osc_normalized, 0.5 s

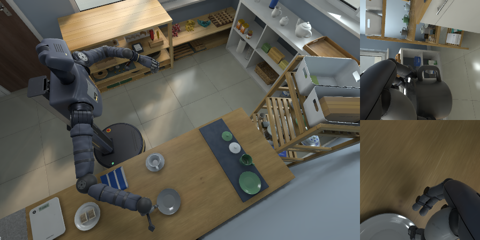R 313 -740 65, 53 5 -85, -84 -9 -53, 24, tips 15 28 124, 24 67 126, 6 66 126, -10 41 66, -22 39 59. L 546 231 179, 52 35 -78, -64 76 -9, 66, tips 16 -10 125, 21 -91 128, 4 -91 125, -13 -90 122, -27 -91 109. Base. Camera 449 -781 1201, 14 43 -89, 96 -29 1

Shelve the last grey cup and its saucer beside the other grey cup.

[0.030, 0.002, -0.064, 0.000, 0.000, 0.000, 0.50, 0.000, 0.000, 0.000, 0.000, 0.000, 0.000, 0.000, 0.000, 0.000, 0.000, 0.000, 0.000, 0.000, 0.000, 0.000, 0.000, 0.000, 0.000, 0.000, 0.000, 0.000, -0.07, 0.000, 0.000, 0.000, 0.000, 0.000, 0.000, 0.000, 0.000, 0.000, 0.000, 0.000, 0.000, 0.000, 0.000, 0.000, 0.000, 0.000, 0.000]
